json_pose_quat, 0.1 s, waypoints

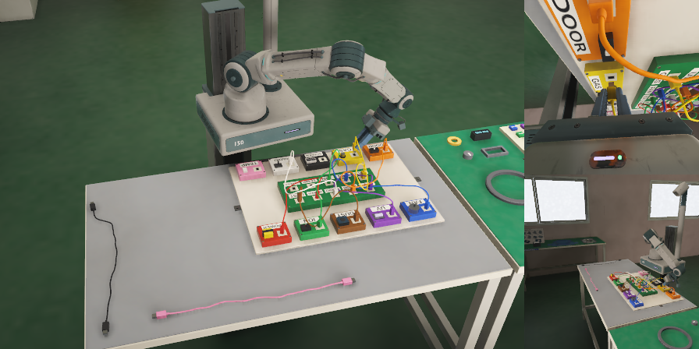R 256 352 74, -9 -61 -79, 99 -14 0, 15. Base. Camera 1667 -583 1241, -73 29 -62, 37 93 0
{"arm": {"position": [0.256, 0.352, 0.074], "rotation": [0.214, 0.715, 0.619, -0.245], "gripper": 0.015}, "base": [0.000, 0.000, 0.000]}

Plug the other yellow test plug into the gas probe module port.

{"arm": {"position": [0.256, 0.353, 0.065], "rotation": [0.215, 0.717, 0.616, -0.245], "gripper": 0.000}, "base": [-0.001, 0.000, 0.000]}
